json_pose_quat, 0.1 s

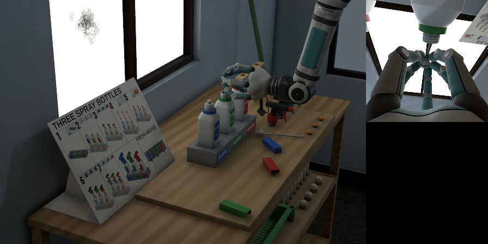R 672 -18 251, 100 -4 -3, 5 68 73, 18, tips 0 -21 146, 17 -4 145, 9 11 143, -8 15 144, -20 -6 147. Base. Camera -51 1645 882, 43 -81 -40, -88 -47 1
{"arm": {"position": [0.672, -0.018, 0.251], "rotation": [0.642, 0.298, 0.654, 0.265], "gripper": 0.018, "thumb": [0.000, -0.021, 0.146], "index": [0.017, -0.004, 0.145], "middle": [0.009, 0.011, 0.143], "ring": [-0.008, 0.015, 0.144], "little": [-0.020, -0.006, 0.147]}, "base": [0.000, 0.000, 0.000]}

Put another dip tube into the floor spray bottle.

{"arm": {"position": [0.671, -0.019, 0.247], "rotation": [0.616, 0.340, 0.646, 0.298], "gripper": 0.023, "thumb": [0.000, -0.023, 0.146], "index": [0.020, -0.005, 0.145], "middle": [0.011, 0.014, 0.143], "ring": [-0.011, 0.017, 0.145], "little": [-0.022, -0.008, 0.146]}}
